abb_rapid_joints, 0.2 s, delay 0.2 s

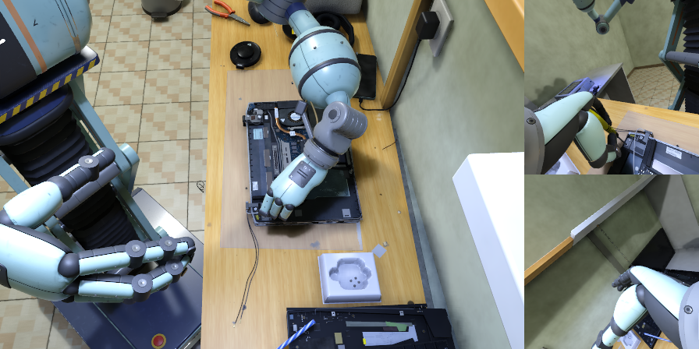R joints 63 36 -30 127 -118 72 -74, 508 -38 491, 7 94 -32, 99 -10 -8, 96, tips 15 -12 123, 21 106 124, 4 106 125, -13 107 122. L joints 46 57 -59 97 110 -67 -59, 455 222 78, -17 -14 -98, -9 99 -12, 6, tips 17 -32 106, 18 -62 108, 6 -43 74, -10 -40 66. Torso joints 489. Camera 707 -103 814, -36 41 -84, 74 67 1
T_ROB_R: MoveAbsJ [62.7,36.1,-29.7,126.7,-118.3,71.7,-74.0], vmax, fine, tool0;
T_ROB_R: g_MoveTo 96.0;
T_ROB_R: Set_thumb [14.9,-12.0,123.1];
T_ROB_R: Set_index [21.1,105.6,124.2];
T_ROB_R: Set_middle [3.9,106.3,125.3];
T_ROB_R: Set_ring [-12.5,106.7,121.6];
T_ROB_L: MoveAbsJ [46.4,57.5,-58.9,96.7,110.2,-67.0,-59.0], vmax, fine, tool0;
T_ROB_L: g_MoveTo 6.0;
T_ROB_L: Set_thumb [17.5,-31.8,106.0];
T_ROB_L: Set_index [17.9,-62.3,107.6];
T_ROB_L: Set_middle [6.3,-43.3,74.0];
T_ROB_L: Set_ring [-10.2,-39.9,65.9];
Set_torso [489.1];

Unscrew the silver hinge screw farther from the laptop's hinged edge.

T_ROB_R: MoveAbsJ [62.6,36.2,-29.6,126.5,-118.2,71.5,-74.2], vmax, fine, tool0;
T_ROB_L: MoveAbsJ [46.5,57.4,-59.1,96.7,109.9,-66.9,-58.7], vmax, fine, tool0;
T_ROB_L: Set_thumb [17.4,-31.8,106.0];
T_ROB_L: Set_index [17.9,-62.1,107.5];
T_ROB_L: Set_middle [6.2,-43.6,73.6];
T_ROB_L: Set_ring [-10.2,-39.9,65.6];
